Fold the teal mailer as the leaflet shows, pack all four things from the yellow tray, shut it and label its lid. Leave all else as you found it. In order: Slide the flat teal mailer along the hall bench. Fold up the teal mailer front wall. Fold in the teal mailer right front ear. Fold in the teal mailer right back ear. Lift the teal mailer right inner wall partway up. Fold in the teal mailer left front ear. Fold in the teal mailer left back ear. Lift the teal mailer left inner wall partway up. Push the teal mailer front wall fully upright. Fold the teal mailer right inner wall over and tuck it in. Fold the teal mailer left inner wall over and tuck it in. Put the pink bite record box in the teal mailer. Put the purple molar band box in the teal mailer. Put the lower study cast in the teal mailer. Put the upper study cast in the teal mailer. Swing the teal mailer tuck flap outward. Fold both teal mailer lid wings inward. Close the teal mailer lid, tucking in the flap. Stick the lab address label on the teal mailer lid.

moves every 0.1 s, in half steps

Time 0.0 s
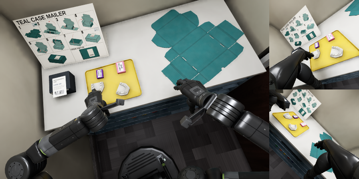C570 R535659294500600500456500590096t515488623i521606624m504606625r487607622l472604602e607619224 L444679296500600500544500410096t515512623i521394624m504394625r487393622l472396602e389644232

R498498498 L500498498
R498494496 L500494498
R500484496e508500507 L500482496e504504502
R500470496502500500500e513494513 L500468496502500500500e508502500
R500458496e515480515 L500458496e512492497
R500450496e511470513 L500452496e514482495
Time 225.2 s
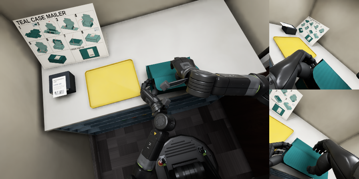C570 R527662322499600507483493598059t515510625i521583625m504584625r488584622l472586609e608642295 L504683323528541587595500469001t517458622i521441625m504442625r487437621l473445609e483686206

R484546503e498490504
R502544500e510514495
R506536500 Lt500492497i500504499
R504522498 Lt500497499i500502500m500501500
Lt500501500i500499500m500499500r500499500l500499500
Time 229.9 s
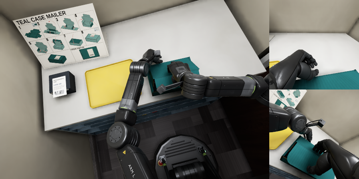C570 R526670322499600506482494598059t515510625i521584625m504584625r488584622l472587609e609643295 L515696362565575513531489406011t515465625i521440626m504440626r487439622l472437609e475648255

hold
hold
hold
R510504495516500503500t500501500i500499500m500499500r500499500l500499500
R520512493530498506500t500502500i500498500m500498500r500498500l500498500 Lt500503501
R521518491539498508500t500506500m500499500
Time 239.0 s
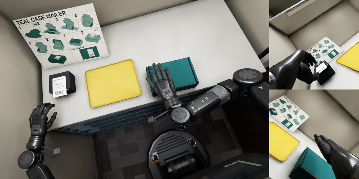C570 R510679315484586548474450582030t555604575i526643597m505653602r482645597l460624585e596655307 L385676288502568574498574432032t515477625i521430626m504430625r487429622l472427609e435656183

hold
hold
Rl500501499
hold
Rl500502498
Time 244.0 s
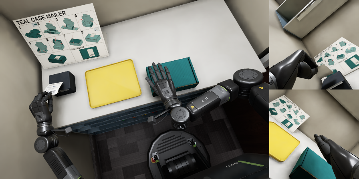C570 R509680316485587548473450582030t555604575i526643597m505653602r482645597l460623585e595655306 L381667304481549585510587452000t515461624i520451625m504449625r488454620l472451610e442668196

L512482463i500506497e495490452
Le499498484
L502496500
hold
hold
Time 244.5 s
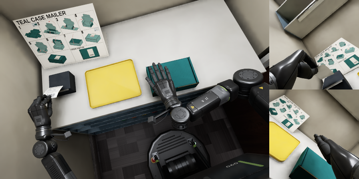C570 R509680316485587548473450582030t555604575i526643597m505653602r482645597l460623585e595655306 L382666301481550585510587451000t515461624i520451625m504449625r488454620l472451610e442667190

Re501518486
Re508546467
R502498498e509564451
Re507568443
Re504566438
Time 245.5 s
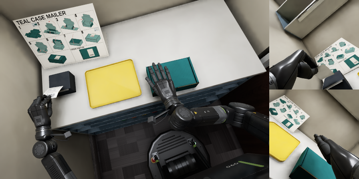C570 R509679316485587547473451583030t555604575i526643597m505653602r482645597l460623585e596681280 L382666301481550585510587451000t515461624i520451625m504449625r488454620l472451610e442667190

hold
hold
hold
Le504506506
Le515518515
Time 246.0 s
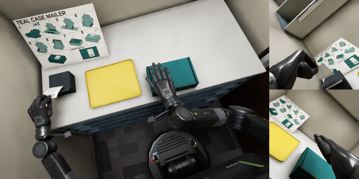C570 R509679316485587547473450583030t555604575i526643597m505653602r482645597l460623585e596682277 L382666301481550585510587451000t515461624i520451625m504449625r488454620l472451610e442667190

Le524526527
Le528530534
Le528530538
Le531528542
Le531526548
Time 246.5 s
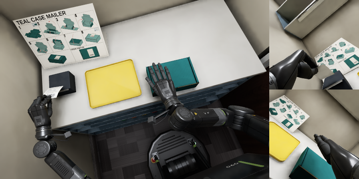C570 R509679316485587547473450583030t555604575i526643597m505653602r482645597l460623585e596682277 L382666301481550585510587451000t515461624i520451625m504449625r488454620l472451610e449674198

Le531522552
Le525516543
hold
hold
Lt503482493i500505498
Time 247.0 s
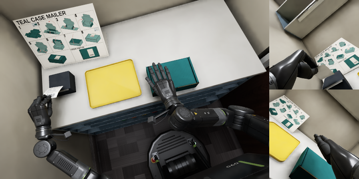C570 R509679316485587547473450583030t555604575i526643597m505653602r482645597l460623585e596682277 L382666301481550585510587451000t515461624i520451625m504449625r488454620l472451610e454677206

hold
hold
hold
Le485492477
Le473484460
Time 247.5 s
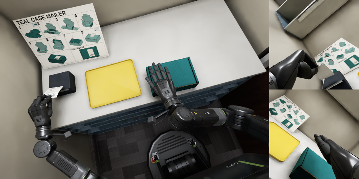C570 R509680316485587547473450583030t555604575i526643597m505653602r482645597l460623585e596682277 L382666301481550585510587451000t515461624i521451625m504449625r488454620l472451610e453677205

Le469478454
Le471476460
R504498500 L504498496e474478462
R530494500492494493500 L510496463496500498500e488486441
R564484500481484485500 L519492423492500498500e502490410
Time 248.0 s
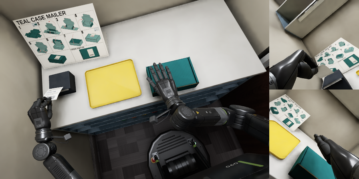C570 R512679316487589544470454584030t555604575i526643597m505653602r482645597l460623585e597682278 L383666296482552584511586450000t515461624i521451625m504449625r488454620l472451610e447672192

R586474501475478480500 L530486402492500498500e513488393
R592474500475476480500 L541486409492500498500e520486399
R592474504475476480500 L563492454e525494424
R593474508475476478500 L590496504
R591476512475476480500 L608500537
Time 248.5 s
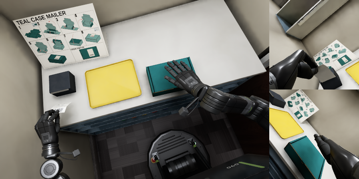C570 R536673315497598521446480582030t555604575i526643597m505653602r482645597l460623585e613678286 L399664284482555581512583446000t515461624i521451625m504449625r488454620l472451610e452670170

R591478516475474480500 L613500543502500500500
R595478520475472482500 L613500541
R596478522477470483500 L613498541504502502500
R596480524479468485500e595442520 L611496541504502502500e431420490
R594484526479468487500e601434516 L611498541e431426514
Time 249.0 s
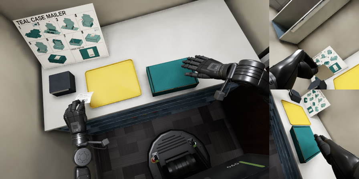C570 R560668320509600503425505566030t555604575i526643597m505653602r482645597l460623585e633668291 L427664294482553583511585448000t515461624i521451625m504449625r488454620l472451610e445659164

R592488532479466489500 L609500539
R586494535482464495500 L609500539502498500500
R580502537486462501500 L611500539
R572512538490462507500 L613500539502500500500e516554557
R562530536495464514500 L611498539e530564560
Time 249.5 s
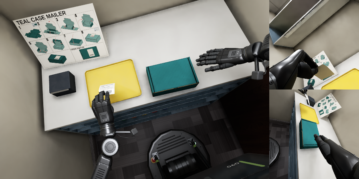C570 R580669328510599494408511538030t555604575i526643597m505653602r482645597l460623585e652657288 L455665304481552583512585449000t515461624i521451625m504449625r488454620l472451610e439659175

R552544535499468522500 L611498539502502500500
R542556531506472528500e527522446 L611500539
R534562530508474530500e513534449 L611500539502500502500
R524566527510476531500 L609500541502500502500t504482493i500504499m500505497
R514566527510478533500 L611498541504500500500
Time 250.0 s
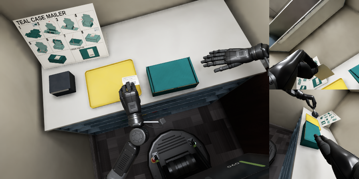C570 R589684336485599498402486515030t555604575i526643597m505653602r482645597l460623585e658662276 L483665314480550584511586451000t515460624i521450626m504449625r488454620l472451610e452676193

R506564526510480533500 L609500539
R499562522510482533500 L609500539t503483493i499507497
R497542514507488524500 L607500540502502500500e590538563
R496518506 L606500538
R496500502502498502500 L608500537502500500500
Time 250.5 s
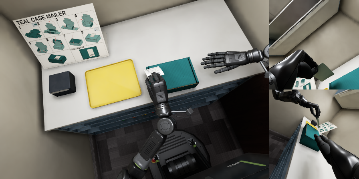C570 R588694340466594501406466504030t555604575i526643597m505653602r482645597l460623585e653669271 L511665324481549585511587452000t516459624i521449626m503449625r488454620l472451610e474687210

L606500538502500502500
R498498498 L608500537504500502500
L604500538
L578520527
R498498498 L543544515
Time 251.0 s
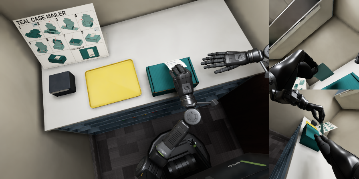C570 R588694340466594501406465504030t555604575i526643597m505653602r482645597l460623585e653669272 L535667332480547586510588454000t516459624i521449626m503449625r488454620l472451610e495689222

L514544503
L502522500
hold
Lt501483494
hold
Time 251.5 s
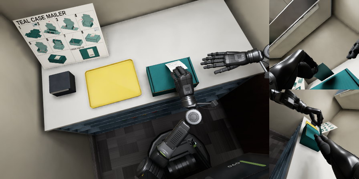C570 R588694340466594501406466504030t555604575i526643597m505653602r482645597l460623585e653669271 L536672332480547586510588454000t516460624i521450626m503449625r488454620l472451610e497690222

hold
L496498498
R496498500 L494498498
R494498500 L494500498
hold
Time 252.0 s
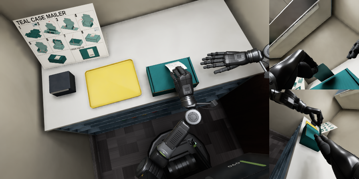C570 R588694340466594501406466504030t555604575i526643597m505653602r482645597l460623585e653670272 L536672332480547586510588454000t515459624i521450626m503449625r488454620l472451610e496690221

R498498500
hold
hold
R486498501 L496510494500504500500
R472500502500502500500 L495522488500508500500
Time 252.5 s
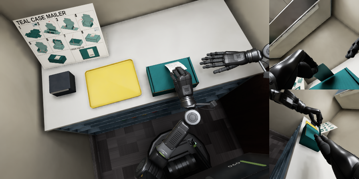C570 R586694341466594501406466504030t555604575i526643597m505653602r482645597l460623585e652670272 L536674332482547586509588454000t515460624i521450626m503449625r488454620l472451610e495690221

R464502500 L497530484496506498500
R464502500 L499530484494504496500
R466504502 L501532484492502496500
R466504502500502500500 L501532486490500499500
R466502502 L501532490490500499500
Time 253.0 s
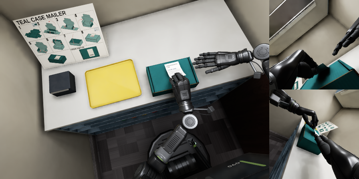C570 R578695341466594502406466505030t555604575i526643597m505653602r482645597l460623585e648672274 L536682328484553583509585448000t515460624i521450626m503449625r488454620l472451610e493691216

R462502500 L500528494490500499500
R448506501 L500518496
R436510500 L498506498
R430518496
R434524494
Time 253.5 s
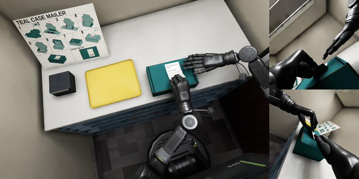C570 R564699341466594501406466505030t555604575i526643597m505653602r482645597l460623585e641675277 L536685327485556582510583445000t515460624i521450626m503449625r488454621l472451610e494691215

R450534495
R472536496
R490530497
R502524498
R508518498
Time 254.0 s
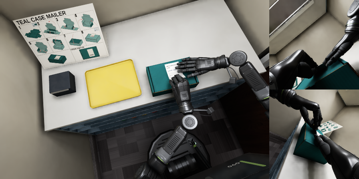C570 R559706341465594502407465505032t555604575i527645594m505655600r482646596l460623585e636677276 L536685327485556581510583445000t515460624i521450625m503449625r488453621l472451610e494691215

R510518497
R508516498i501498503r500498502
hold
Rm500496505r500496505 Lt501483493i499506498m501504498r501503499
Ri501495506m500495506r500496505l500499501
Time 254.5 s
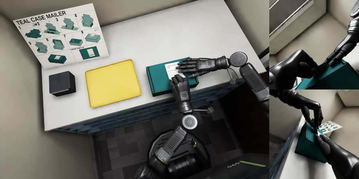C570 R560707341464593502407463505034t555604575i527648592m505657598r482648594l460624584e636678275 L536685327485556581510583445000t515460624i521450626m504449625r488453621l472451610e494691215

Ri501495507
Ri501494508m500494507r500495506
Rm500494508r500494507l500499501
Ri501494508m499493508r500494507 Lt500491497i500503499m500502499r500502499
Ri501494507r500494507 L498496502t500499500i500499500m500501500r500501500
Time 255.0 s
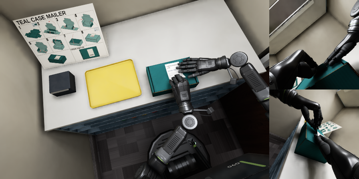C570 R560706341463593502407463505032t555604575i527646594m504655600r482646596l460622585e636678275 L536685327485556581510583445000t515460624i521449626m504448625r488453621l472451610e494691215

Ri500493507m499493508 L498494502t500501500m500499500r500499500l500499500
Rr500494506 L498492504t500501500i500498501m500498500r500498500l500498500
Ri500493507m500493508 L498492502t500498499i500498501m500499500r500500499l500499500
Ri500493508m500492508r500494506 L498494502t500499499m500499500r500499500l500499500
L498496498494500498500t500502499i500495500m500496500r500495500l500495500
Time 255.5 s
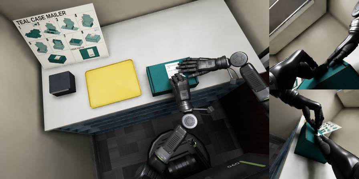C570 R559706341462593503407462505031t555604575i527644596m504654601r482645597l460622586e636678275 L536684328485556581510583445001t516463625i521449626m504447625r488451621l472449610e494691216

Ri500493508r500494506 L500500494482500495500t499509499i500488500m500490500r500486501l499485500
R506514498 L501502488472500494500t499503499i500492500m500496500r500492500l500492500
Ri500493507r500494506 L503500480468500494500t499507499i500490499m500493500r500491500l500493500
Ri499493507r500494506 L506498470470500496500t499502499i500496499m500498500r500496500l501496500
Ri498493507m498493507r498494507 L508496461478500495500t499506499i500495499m500495500r500493500l500493500
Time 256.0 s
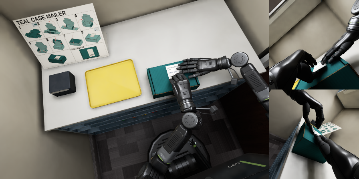C570 R560706340462592503408461504029t555604575i529643597m507653602r484644598l460622586e636678274 L537686324487574566513568428019t516471624i521437626m504438625r488438622l473436610e497691216

R502514502497504490500i497493507m497493507 L509490453486500497500t498506499i500496500m500496500r500495500l500494500
Rm496494507r497495506 L511478445t498508500i500496500m500495500r500495500l500495499
Ri496494506m496493507r497495505 L498470440496502498500t498509500i500495500m500495500r500495500l500495499
Rm496494507r497496504 L475468445496504500500t500502501m500496500r500496500l500496500
Rm496494506 L445472453496506500500t501500501i500496500m500496500r500495500l500495500
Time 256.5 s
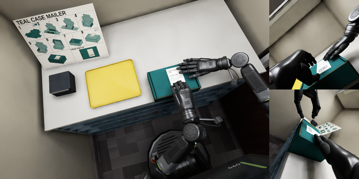C570 R560706340462592504408462504029t555604575i527642598m505653602r482644599l460622586e636678274 L536680310489577563512564424034t514480624i521430625m504430625r488430622l473428609e496692209

Ri497495505 L419474461496510500500i500497500m500497500r500497500
L402480464494512498500t500501500i500496500m500496500r500497500l500497500
Rr499497503 L396482468494512498500t500501500r500498500l500498500
L396484470494510498500t500502500i500497500m500497500r500497500l500497500
L396486474494510500500t500502500l500498500
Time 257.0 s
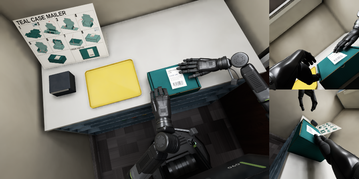C570 R560706340462592504408462504029t555604575i527642598m505653602r482644598l460622586e636678274 L514675302495579561506561421039t515480624i521426625m504426625r488426622l473424609e470687201

L409488480496512500500t500503500i500498500m500498500r500497500l500497500e352414475
Rr499497503 L427490486496510500500e324366513
L439494490496508500500r500499500l500499500e328330537
Ri498495505r499497502 L439496492496504500500e364324530
Rr499498502 L451500493496502498500e421372511
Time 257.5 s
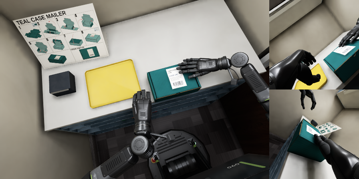C570 R560706340462592503408462504029t555604575i527642598m504653602r482644598l460622586e636678274 L495673297500581558499558419044t515483624i521424625m504424625r488423622l473421609e432654203

Ri498496505 L474498498e466436502
hold
Ri498496505r499497503
Rr499497503
Ri498496504
hold
Ri498497503 L500500506
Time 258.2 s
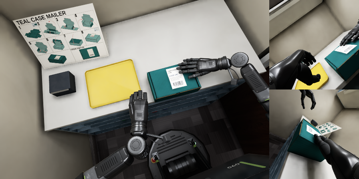C570 R560706340462592503408462504030t555604575i526643597m504654602r482644598l460622586e636678274 L493673296500582558500558418044t515483624i521424625m504424625r488423622l473421609e427646203

Ri498496504r499497504 L500502508
hold
Ri499496504r499498503
Rm497493507
Ri499497504r499498502
Rr500496504
